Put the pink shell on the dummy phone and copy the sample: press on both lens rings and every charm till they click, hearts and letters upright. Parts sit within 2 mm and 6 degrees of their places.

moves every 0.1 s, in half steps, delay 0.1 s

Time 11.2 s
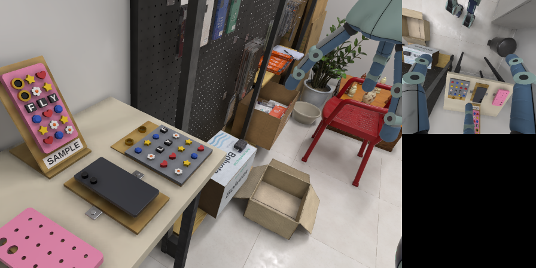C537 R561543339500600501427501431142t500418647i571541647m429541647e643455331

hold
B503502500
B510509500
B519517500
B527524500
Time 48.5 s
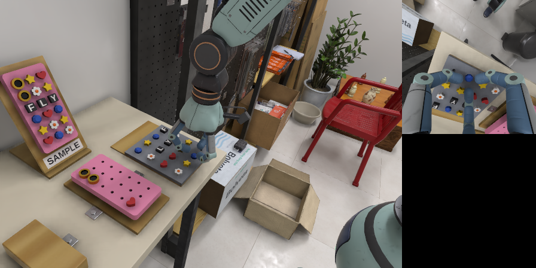C537 R513609375500600500449500414025t500480633i517510633m482510632e562478355

hold
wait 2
R498514499500498500500t500505500i496497500m504498500
R498528499500496500500
R498522499t500505500i495497500m504498500
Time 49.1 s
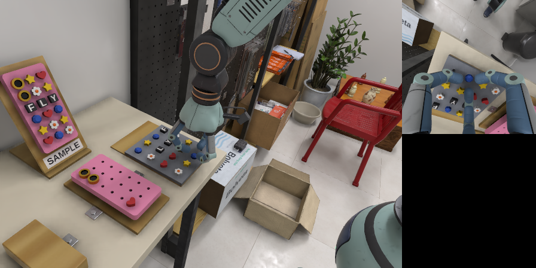C537 R512610374500600500450500413023t500480633i517510633m483510632e562479355

R500508500t500504500i495497500m504498500
Rt500504500i495497500m504498500
Rt500498500i500500499m502499500
Rt500502498i496497497m504498497
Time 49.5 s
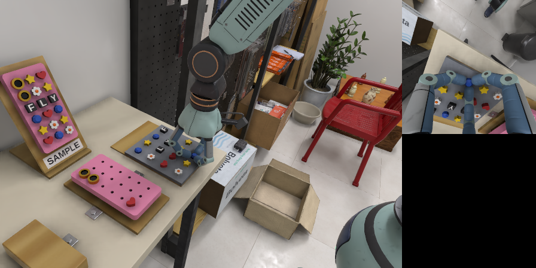C537 R512613374500600500451500413013t500486633i512507633m487508633e560480356

Rt500503497i495497496m504497496
hold
Rm504498498
R500498500
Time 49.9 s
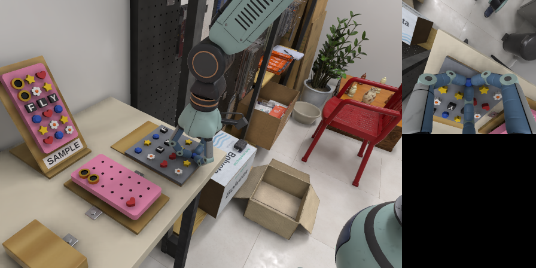C537 R512613374500600500451500413012t500485632i511506632m487507632e560480356

R498496500
R498496500
R500494500
R500488500
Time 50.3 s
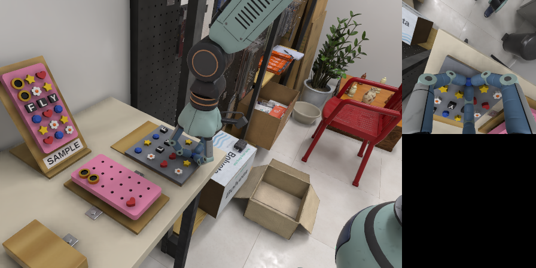C537 R512612374500600500451500413011t500486632i511506632m488507632e560480356

R499478496t500504499i495497497m505497497
R490464484
R478454468t500505497i494496496m506496495
R465460449
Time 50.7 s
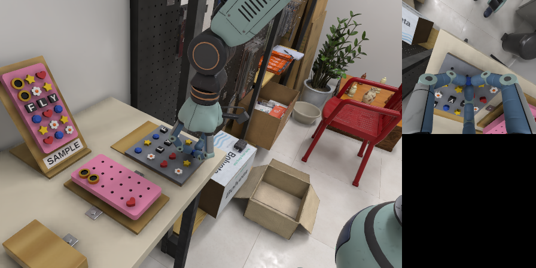C537 R511607373500600500451500413011t500486633i511506632m488507632e562477354

R456474434t500506496i492496495m508495494
R447488424
R446496420t500507495i491495493m509494493
R446500420t500505496i493496495m507495495
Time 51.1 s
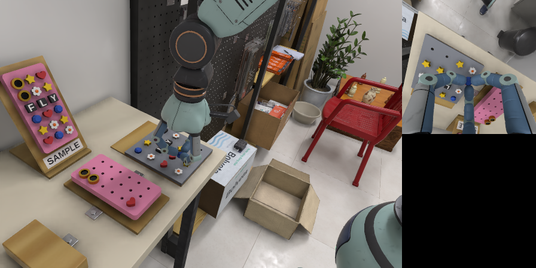C537 R502601360500600501451500413011t500486633i511506632m488507632e561476347

R447502422
R452502429
R461502439
R471504457
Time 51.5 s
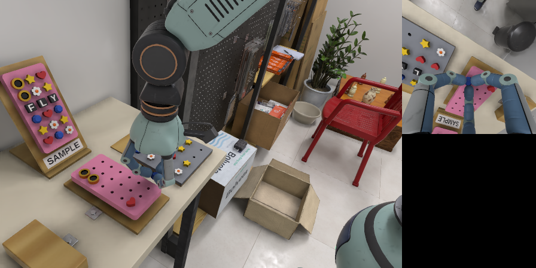C537 R491601343500600501451501413011t500486632i511506632m488507632e555480339

R484506475
R491504490
hold
hold
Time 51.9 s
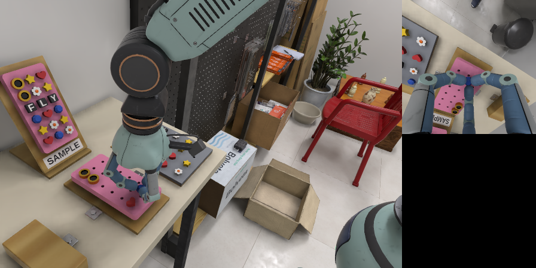C537 R487602337500600500451500413011t500486632i511506632m488507632e552482336

hold
hold
R500504500500508500500
R500510500500514500500
R500514500500512498500
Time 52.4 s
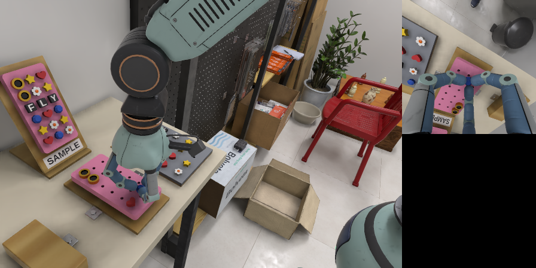C537 R487603337500600500448500415011t500486632i511506632m488507632e551482336

R502514500
R500512500
R500510500
hold
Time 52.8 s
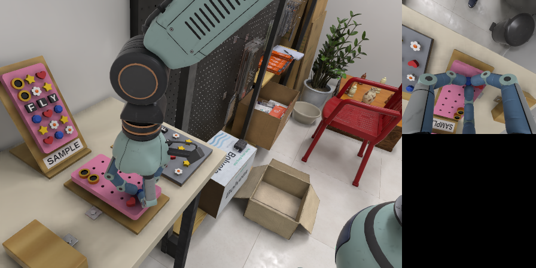C537 R487605337500600500445500417011t500486632i511506632m488507632e550484337

hold
hold
Rt500503498i497498498m503497497
Rt500501500i499500500m501500500
R500498500t500498500i502501500m498501500
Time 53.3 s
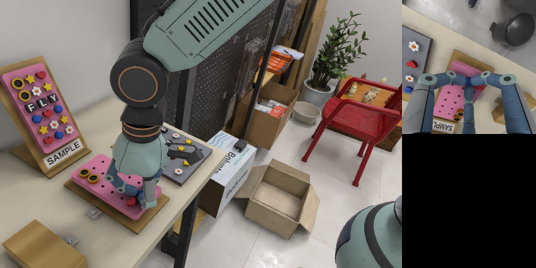C537 R487606337500600500445500417011t500486632i511506632m488507632e550484337

Rt500495500i504502500m496502500
R500490500t500493500i507504500m494503500
R501482504t500495500m496503500
R504478518t500498500
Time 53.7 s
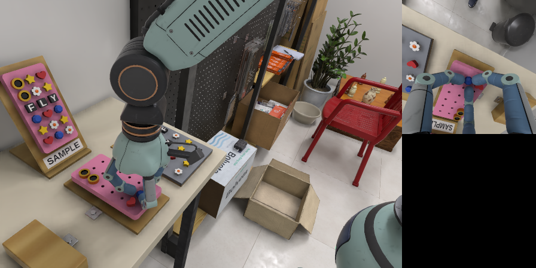C537 R487605337500600500445500417019t500481633i514508632m485509632e550483337

R509480537500498500500
R514488560
R518496578500496500500
R521500588
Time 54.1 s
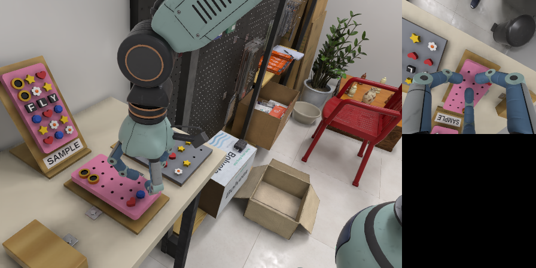C537 R489601344500600500445500416025t500479633i518510633m483510632e553481340

R522500593500496502500
R523500595500496502500
R525502595502496500500
R525508595502496500500
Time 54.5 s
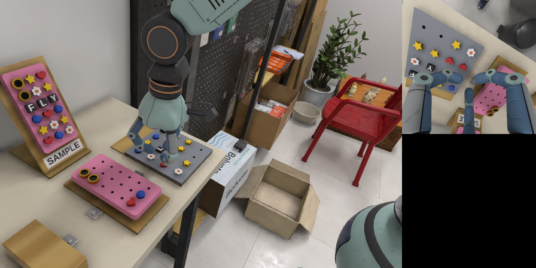C537 R493601364499600499448499415025t500479633i518510633m483511632e556481349

R522514593500496500500
R520524584500496500500
R516532568502496500500
R511532547
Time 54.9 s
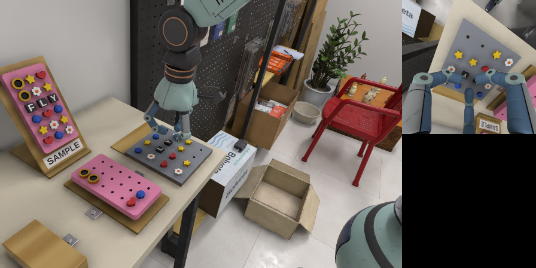C537 R498604384500600499451499413025t500479633i518510633m483511632e557484358

R507524529
R503514514
R501504504
hold
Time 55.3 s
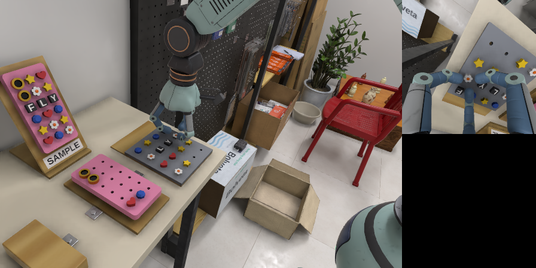C537 R500609391500600500451500413025t500479633i518510633m483511632e556488362

hold
hold
R500514500t500506500i496498500m504497500
R500524502
R500518502i496498500
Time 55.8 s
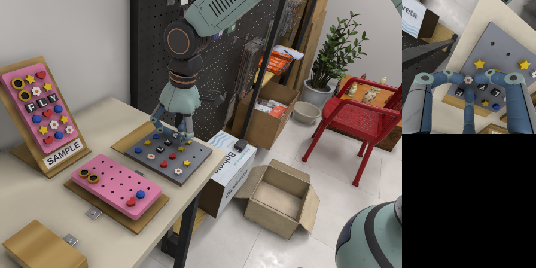C537 R500612391500600500451500413019t500483633i516509633m485509632e555489363

R500506500t500504500i496497500m504498500
Rt500501500i496497500m504498500
Rt500500499i498499499m501499499
Rt500503497i495497496m505497496
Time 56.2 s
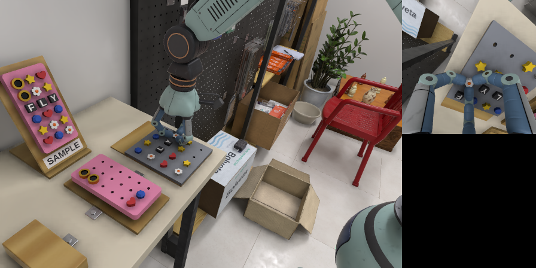C537 R500613391500600500451500413014t500485633i513507633m487508633e555489363

Rt500506495i491495493m509495493
Rt500507495i490495492m510495492
Ri491495493m509495493
R500496500t500506497m509495494
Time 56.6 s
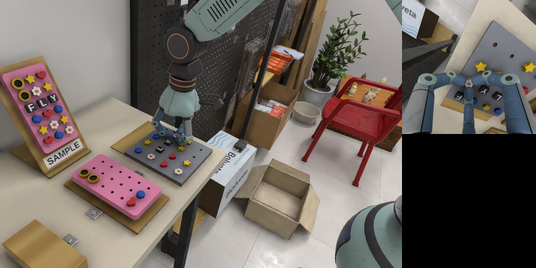C537 R500613391500600500451500413012t500486631i512507632m488507631e555489363

R500492500
R500486500
R499478496
R497464480
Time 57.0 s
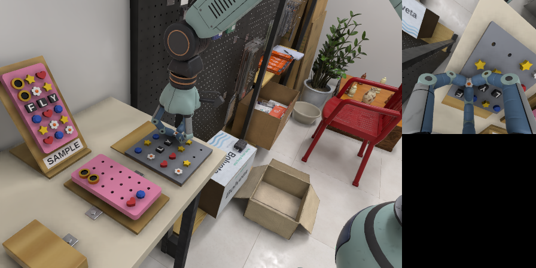C537 R500611391500600500451500413012t500486631i512507632m488507631e555488363

R492454459
R484458434
R481474412
R478488400
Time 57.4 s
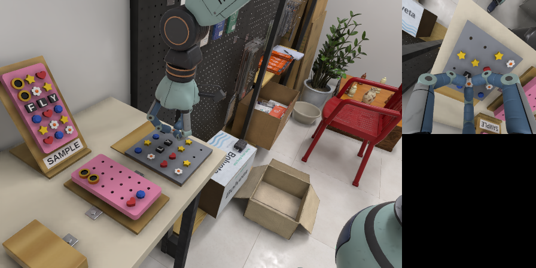C537 R498602380500600501451500413012t500486631i512507632m488507631e558483357

R477496394
R478500396
R478500396
R482502408
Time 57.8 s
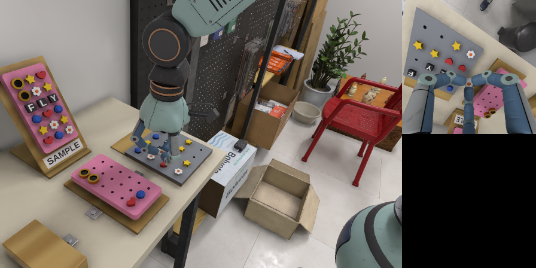C537 R492601355500600501451501413012t500486631i512507632m488507631e556480345

R486504423
R489504445
R492504465
R496504484
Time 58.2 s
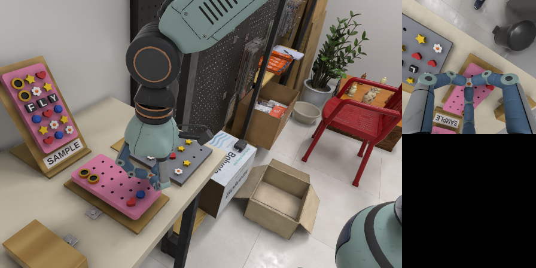C537 R490602342500600501451501413012t500486631i512507632m488507631e554481339

hold
hold
hold
hold
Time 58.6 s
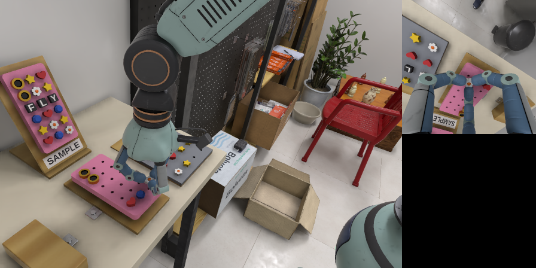C537 R490602342500600500451500413012t500486631i512507632m488507631e553481339

R499508502
R499516502
R500518502
R500516502
R500512500
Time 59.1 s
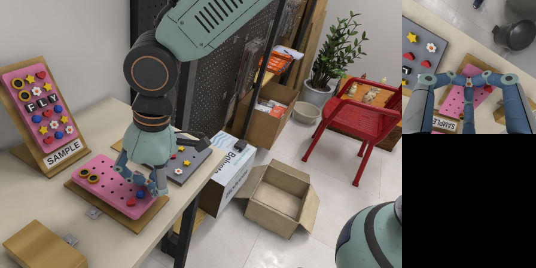C537 R490605342500600500451500413012t500486631i512507632m488507631e552482339

R500510500
hold
hold
hold
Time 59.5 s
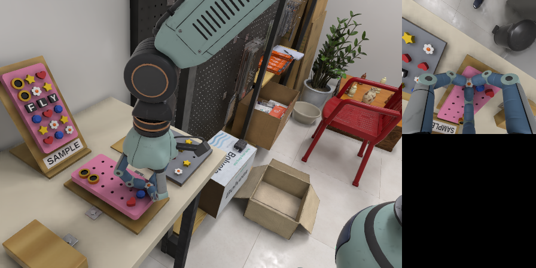C537 R490607342500600500451500413012t500486631i512507632m488507631e551483339

Rt500503498i495497497m504497497
R500498500t500499500i499500500m501500500
Rt500498500i502501500m498501500
R500498500t500496500i504502500m497502500
R500490500t500496500m496502500
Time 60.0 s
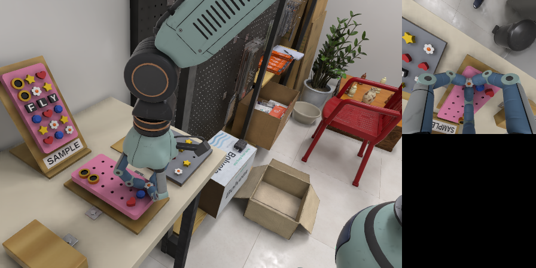C537 R490607342500600500451500413015t500485632i513507632m487507632e551483339

R502480501500502500500
R509474512500506500500t500498500i502501500
R521476528500510498500t500498500i502501500m499501500
R533484546500514500500t500498501
